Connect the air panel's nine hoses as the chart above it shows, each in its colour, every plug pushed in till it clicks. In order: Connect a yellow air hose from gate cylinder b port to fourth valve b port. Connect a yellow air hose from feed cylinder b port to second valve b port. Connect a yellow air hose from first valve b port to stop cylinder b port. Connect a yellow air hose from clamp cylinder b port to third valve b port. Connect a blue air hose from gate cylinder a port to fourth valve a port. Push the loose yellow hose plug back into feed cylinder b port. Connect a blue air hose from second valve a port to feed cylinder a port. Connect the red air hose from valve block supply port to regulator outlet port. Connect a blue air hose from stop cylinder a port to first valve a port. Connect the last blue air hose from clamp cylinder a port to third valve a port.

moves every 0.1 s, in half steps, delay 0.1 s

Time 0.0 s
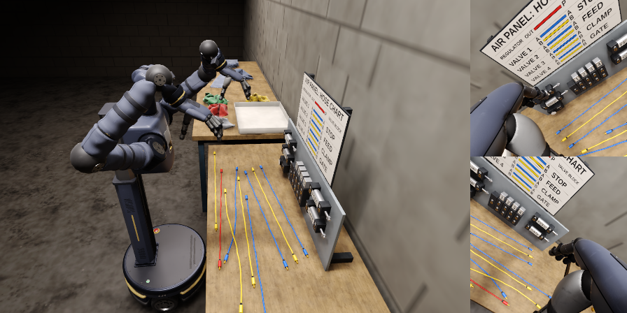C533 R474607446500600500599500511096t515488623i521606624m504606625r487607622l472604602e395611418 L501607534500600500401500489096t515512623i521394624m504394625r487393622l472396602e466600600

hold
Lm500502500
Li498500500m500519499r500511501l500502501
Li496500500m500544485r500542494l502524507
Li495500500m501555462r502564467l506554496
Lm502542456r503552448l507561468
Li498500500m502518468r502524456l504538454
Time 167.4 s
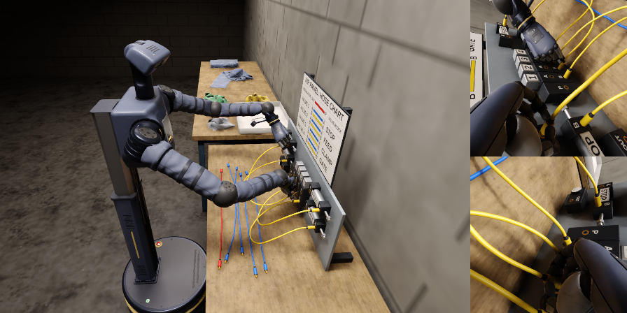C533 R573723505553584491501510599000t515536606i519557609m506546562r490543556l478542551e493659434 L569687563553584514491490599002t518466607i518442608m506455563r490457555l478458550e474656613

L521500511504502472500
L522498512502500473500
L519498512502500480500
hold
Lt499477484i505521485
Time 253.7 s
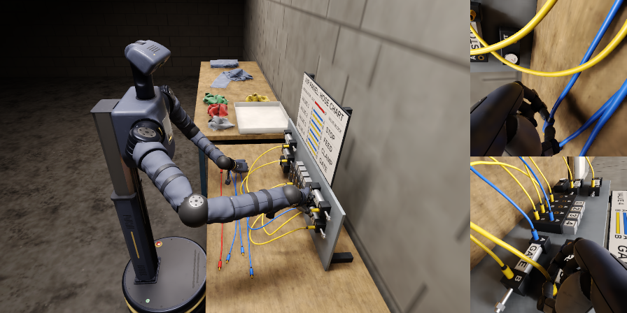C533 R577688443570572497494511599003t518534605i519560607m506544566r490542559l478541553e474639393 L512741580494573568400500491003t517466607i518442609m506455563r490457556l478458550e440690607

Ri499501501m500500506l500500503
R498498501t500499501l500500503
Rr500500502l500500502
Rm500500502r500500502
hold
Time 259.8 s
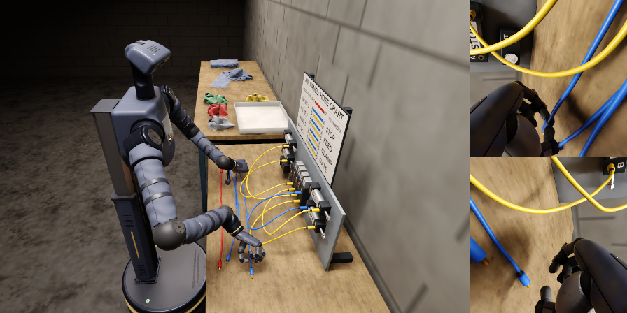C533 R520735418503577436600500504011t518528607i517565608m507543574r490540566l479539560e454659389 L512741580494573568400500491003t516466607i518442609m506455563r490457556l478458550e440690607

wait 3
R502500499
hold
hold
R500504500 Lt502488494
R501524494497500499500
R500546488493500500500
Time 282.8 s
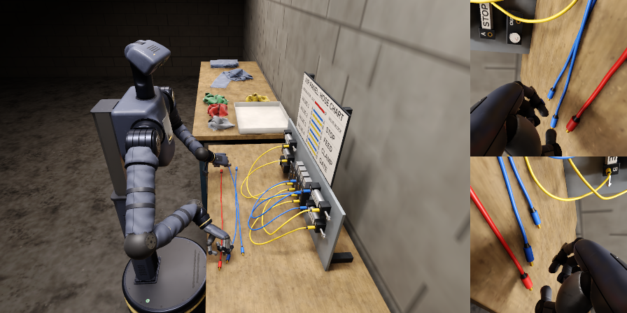C533 R488739426500575434600500500009t518530606i518565607m506543574r490540566l479539560e431672391 L484739588498576565400500496010t517471607i517435608m506456574r490460566l479461559e413686620

R497540492494506499500t500507498i501494498m500500498r500500498l500500498 L497544502
R487524499497504499500t500499501i500500501m500500501r500500501l500500501 L498534501503500501500
R481512500t501504499i501495499m500500499r500500498l500500499 L498524501503500501500
R487510499t500496502i499503502m500500502r500500501l500500501 L500512500
R494516499r500500501
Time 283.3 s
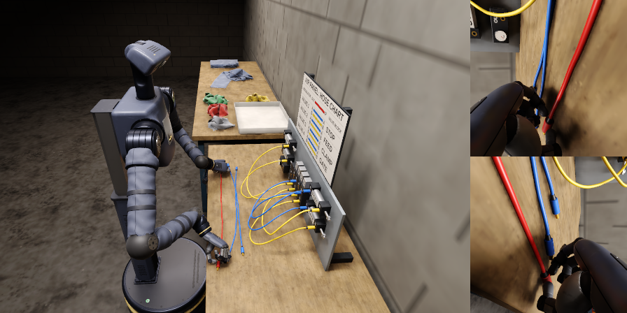C533 R485746424498573432600499496001t518535605i519560606m506543573r490540565l479539558e430676393 L483748589498573568400500497010t517471606i517435607m506456574r490460566l479461559e413688617

Rt499496502
R501506502
hold
Rt501497501i500502501
Rt501498501i500501501
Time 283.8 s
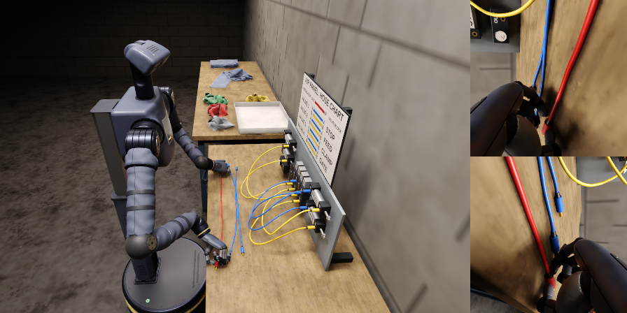C533 R485748424498573431600499496005t517532606i518562607m506543574r490540566l479539559e429676393 L483748589498573568400500497010t517471606i517435607m506456574r490460566l479461559e413688617

Rt501503501i500496501 Lt501496500i500505500
hold
hold
Rt501500500i501495500 Lt501497500i501505500
Rt501504498i501495498m500500499r500500499
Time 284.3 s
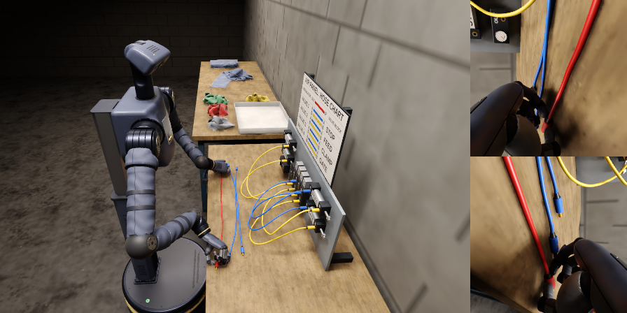C533 R486748424498573432600499496003t517534606i518560608m506543574r490540566l479539559e429676393 L483748589498573568400500497006t517468606i518438607m506456574r490460566l479461559e413688617

Rt502513493i502487493m500500497r500500497l500500498 Lt501502500i501505500
Rt503521487i504481487l501500497 Lt500504500i500502500
Rt504521487i505480487m500500497r500500497 Lt501493496i501508496m500500498r500500499l500499499
Rt504522486i505479486m500500497r500500497l501501498 Lt502483492i503515491m500500497r500500497l501500498
Rm500500497r500500497l501501498 Lt503477487i504520487m500500497l501500497
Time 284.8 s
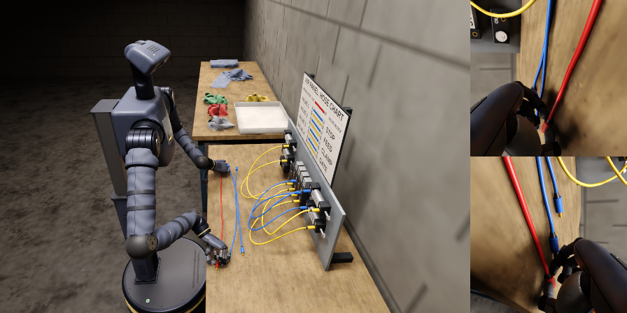C533 R486748424498573432600499496001t517535606i518560607m506543571r490540562l479539556e429676393 L483748589498573568400500497003t517467605i518441607m507456573r490460565l479461559e413688617

Rm500500497r500500497l500500498 Lt503479488m500500497r500500497l501500497
R498504501m500500497r500500497l500500498 L497504499t503478487i504521486m500500497r500500497
R498498501 L497498499m500500497r500500497l500500498
R498488501m500500497r500501498l500501498 L497488499m500500497r500500497l500500498e504494507
R499474503 L499474498e505492508
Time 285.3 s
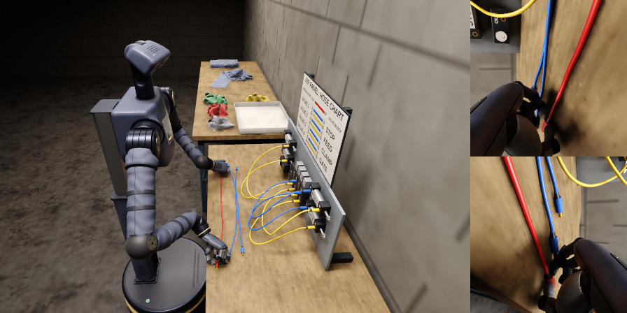C533 R485747424497573432600500496001t517535606i518559608m506543566r490540559l479540553e429676393 L483747589498573568400500497002t518465606i519441608m507456569r490460561l479461555e413688618

R499462506t502518488i504483489m500500497r500501498l500501498 L501462494t502483489i503518488m500500497r500499497l500499498e504494507
R499468506t501514491i503487492m500501497r499501498l500501498 L499468494t501487492i502514491m500500497l500499498e503496505
R500484504t500510494i502490495 L501484497t501491495i501510494m500500497r500499497l500499498
Rm500501499r499501499l500501499 Lm500500497l500499498
Rm500501500r500502499 Li500511493m500499498r499499499
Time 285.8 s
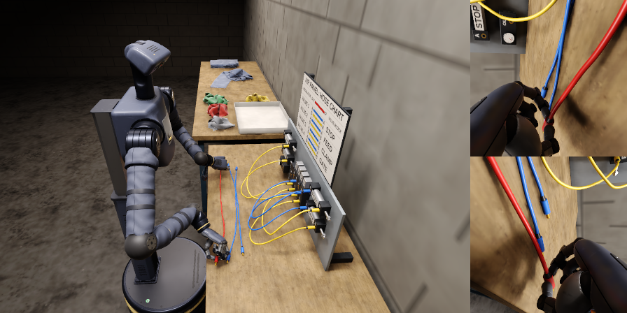C533 R485741425498573432600499496002t518534607i518559608m506544562r490541556l478542551e430674392 L483741588498573568400500497002t517465606i519441608m507456564r490459557l479460552e414687619

hold
hold
R509468504 L507468496i502510494r500498499l500499500
R520434509 L516434495
R532414518 L525414494
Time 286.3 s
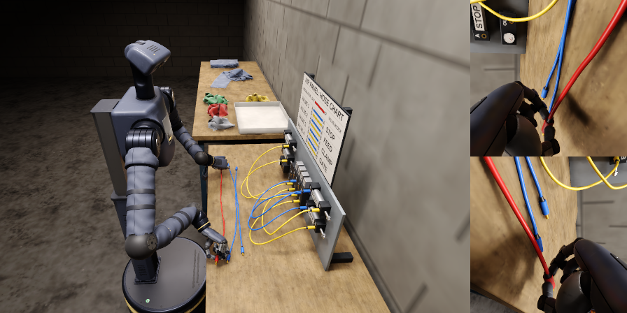C533 R487736426498573432600499496002t518534606i518559608m506545562r490543555l478542550e431673391 L484736587498573568400500497003t518466606i518441608m507455562r490457556l478459551e415686620

R542408526497500502500e539500506 L531408493503500501500
R546410535489500502500e554518525 L537410491508500505500
R548416543484498501500 L540416492513500509500
R549426552477492500500t501511494i502489494e540562572 L541428493517504513500
R547436556469488500500i502490495e512582594 L538438493522508517500
